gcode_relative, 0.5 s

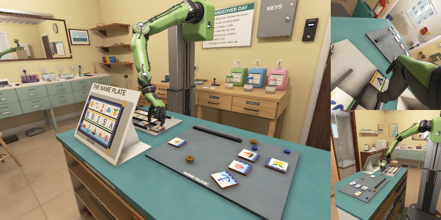R 195 -608 48, -3 -26 -96, 100 7 -5, 42, tips 15 8 124, 15 86 125, 6 43 74, -10 40 66. Base. Camera 770 -1142 367, -65 69 -32, 73 68 -3

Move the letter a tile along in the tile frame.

G91 G1 X6.9 Y4.2 Z-25.6 A-4.1 B-2.7 C0.0 S41.5
